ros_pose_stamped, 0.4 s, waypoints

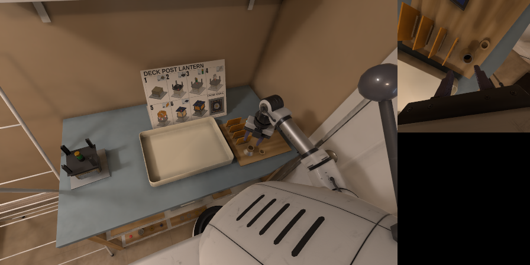R 551 -332 109, 0 0 -100, -71 -71 0, 48. Base. Camera 206 117 789, 54 -27 -80, -34 -93 9
pose: {position: {x: 0.5511, y: -0.3320, z: 0.1093}, orientation: {x: 0.924, y: -0.384, z: 0.000, w: 0.001}}
gripper: {position: 0.0478}
base: {forward: 0.0000, left: 0.0000, turn_left: 0.000}

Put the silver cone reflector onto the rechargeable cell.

pose: {position: {x: 0.5479, y: -0.3480, z: 0.0626}, orientation: {x: 0.924, y: -0.384, z: 0.000, w: 0.001}}
base: {forward: -0.0002, left: -0.0002, turn_left: 0.000}
